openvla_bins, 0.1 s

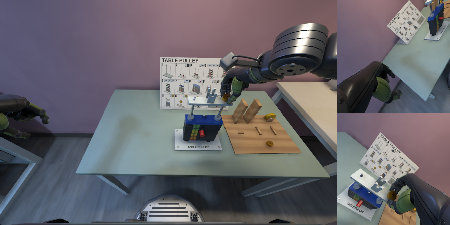R 201 -52 432, 0 67 74, -1 -74 67, 19, tips 15 29 124, 24 64 124, 6 63 124, -10 43 56, -22 42 51. L -395 43 372, 1 66 75, -43 68 -59, 23, tips 15 -20 125, 15 -74 125, 6 -43 74, -10 -40 66, -21 -39 60. Base. Head 0 49. Camera 584, 0 -66 -75

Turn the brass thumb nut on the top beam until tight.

128 128 128 128 139 141 12 128 128 128 128 128 128 128 128 128 128 128 128 128 128 128 128 128 128 128 128 128 61 128 128 128 128 128 128 128 128 128 128 128 128 128 128 128 128 128 128 128 128
